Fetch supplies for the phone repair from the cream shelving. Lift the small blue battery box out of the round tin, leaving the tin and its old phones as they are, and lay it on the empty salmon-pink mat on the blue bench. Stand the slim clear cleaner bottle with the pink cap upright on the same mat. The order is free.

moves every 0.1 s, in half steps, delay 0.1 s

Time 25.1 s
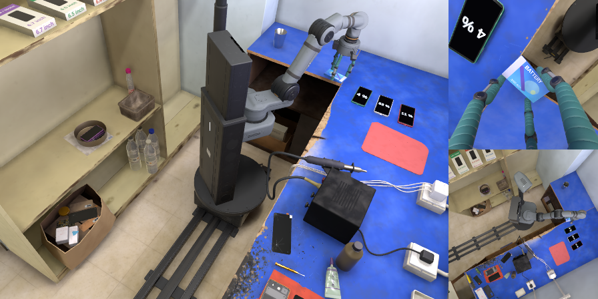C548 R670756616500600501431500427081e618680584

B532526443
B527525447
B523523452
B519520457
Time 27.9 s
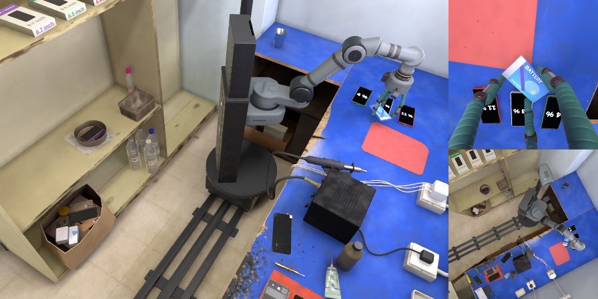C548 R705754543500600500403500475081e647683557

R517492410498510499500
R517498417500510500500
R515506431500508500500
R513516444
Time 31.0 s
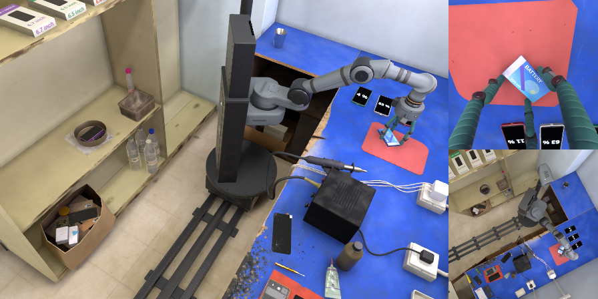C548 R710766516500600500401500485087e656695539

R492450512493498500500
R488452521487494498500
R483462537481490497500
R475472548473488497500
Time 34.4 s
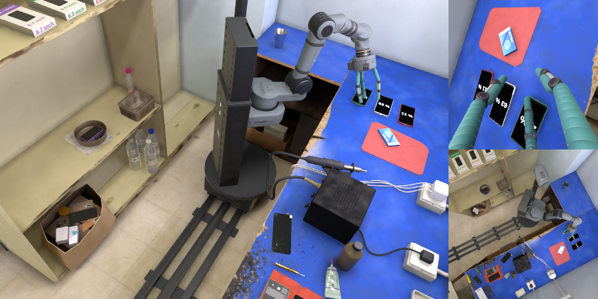C548 R688749563528582450413500451076e614672581

B492491547
B490490551
B489489555
B487489559
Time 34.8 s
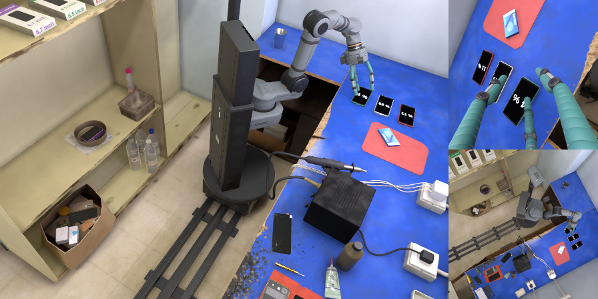C548 R685748579536582455421500438076e610672585

B485488562
B482487565
B480487568
B478487572
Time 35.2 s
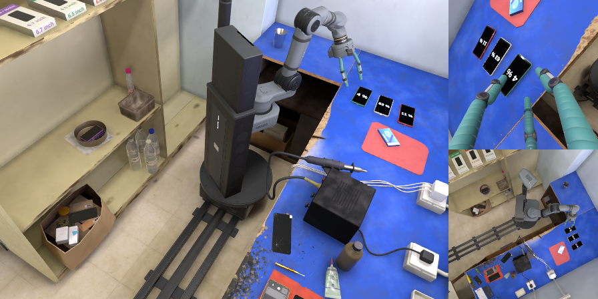C548 R675749597543582463435500424076e600672589

B476488574
B474488576
B471489578
B469491580
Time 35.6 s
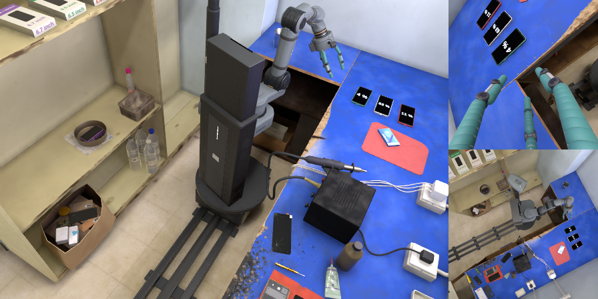C548 R656749615551582474454500411076e586672590

B467492582
B466493583
B465496583
B464499584
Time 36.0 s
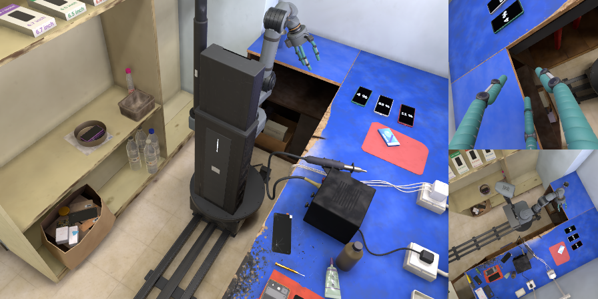C548 R627749629556582487478500402076e567672587

B463500585
B463503585
B464506584
B465507584
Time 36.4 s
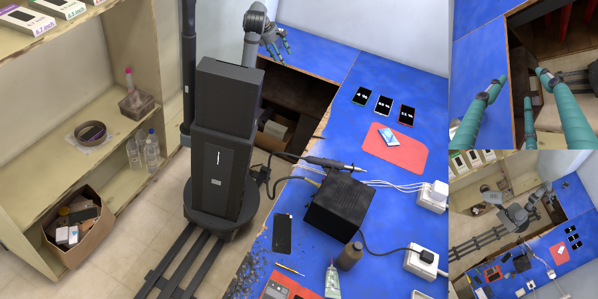C548 R591749636557582503504500400076e543672580

B467509583
B469512582
B470513580
B472514579
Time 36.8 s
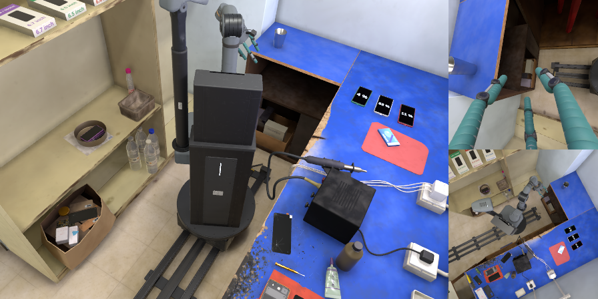C548 R550749636555582517530500405076e520672569

B475516577
B477516574
B479515572
B482516569
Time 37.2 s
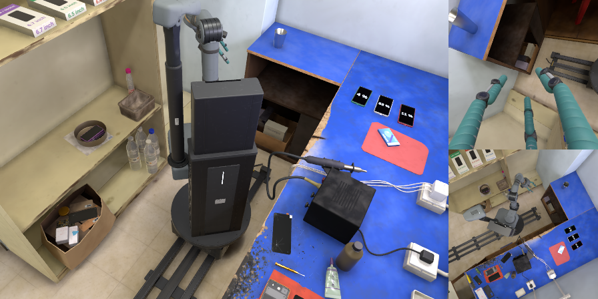C548 R512749629549582529551500414076e498672556

B485516566
B486514563
B488513560
B491513556
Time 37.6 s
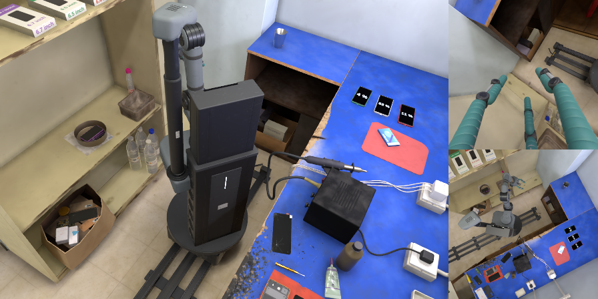C548 R480748619542582539567500426076e481672544

B492512552
B493511548
B495510544
B495508539
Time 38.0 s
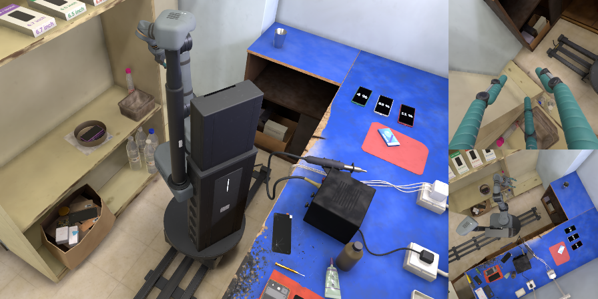C548 R456748608536582545578500438076e469672533

B496507535
B498506530
B498505525
B498504521
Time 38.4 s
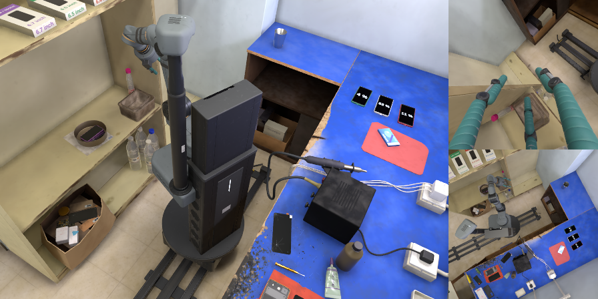C548 R442749600531582548584500446076e461672526

B499503516
B500502511
B499501506
hold
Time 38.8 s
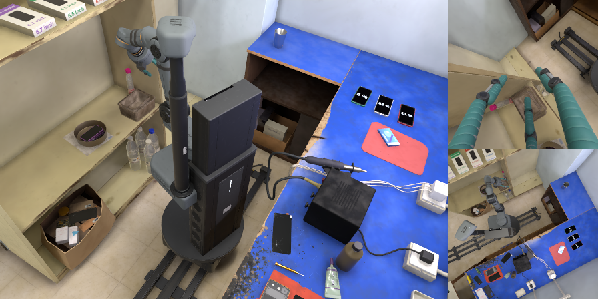C548 R436749596529582550587500450076e458672523

hold
hold
hold
hold
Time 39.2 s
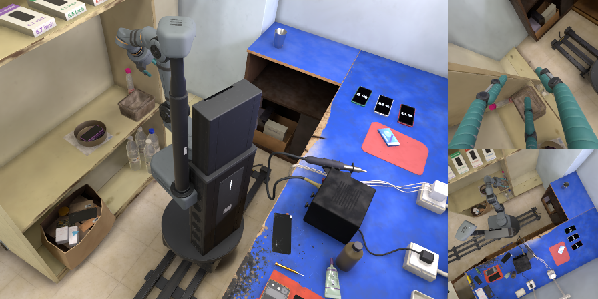C548 R436749596528582550587500450076e458672522

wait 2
R500506500e500506500
R500518500e500518500
R500532500e500532500
R500542500e500540500
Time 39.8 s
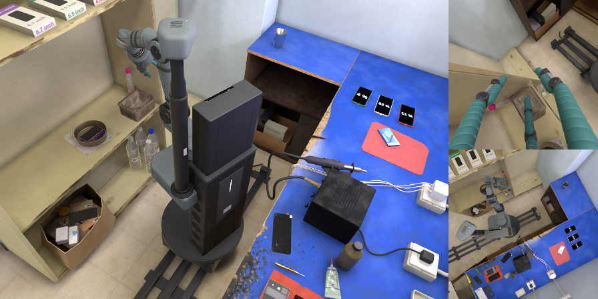C548 R436750596528582550587500450076e458674523

R500552500e499542502
R500550500e499542502
R500542500e500542500
R500542500e500542500
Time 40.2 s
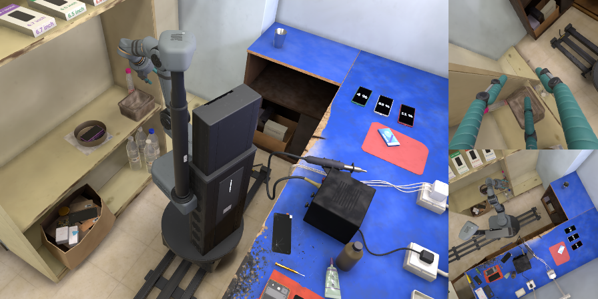C548 R436761596528582550587500450076e458683523

R500542500e500542500
R500540500e500542500
R500540500e500540500
R500538500e500540500
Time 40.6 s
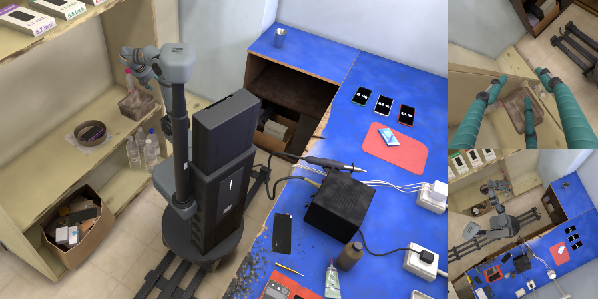C548 R436770596528582550587500450076e458692523

R500540500e500540500
R500540500e500540500
R500536500e501540498
R500526500e502540497
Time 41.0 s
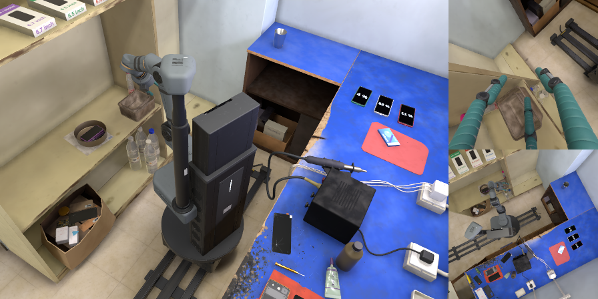C548 R436779596528582550587500450076e458701523

R500514500e502524497
Re500508500
hold
hold
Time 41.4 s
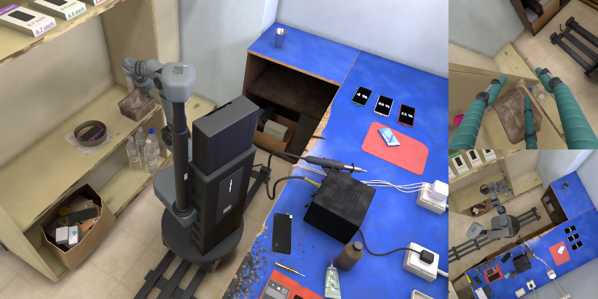C548 R436783596528582550587500450076e458707522

R467502507512498493500
R432502515521498487500
R411502522526498483500
R408500530530500484500
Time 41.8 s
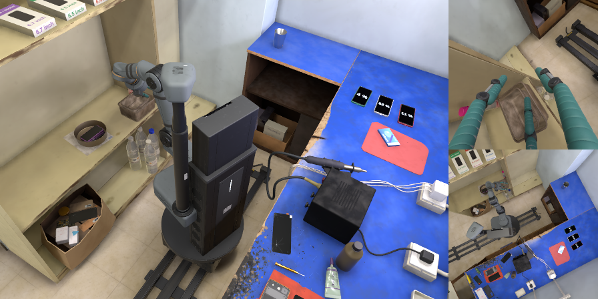C548 R426783598533575558587500451076e450707523

R403500534530500484500
R402502535530498484500
R405506538530498484500
R407512539530500484500
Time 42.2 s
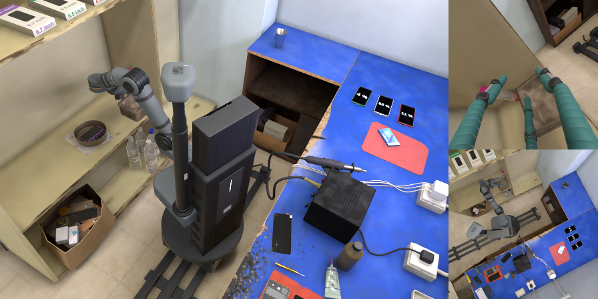C548 R405783606541556572587500451076e425716527

R410520538531500482500
R415524537533498483500
R426530532530496484500
R436536527528498483500
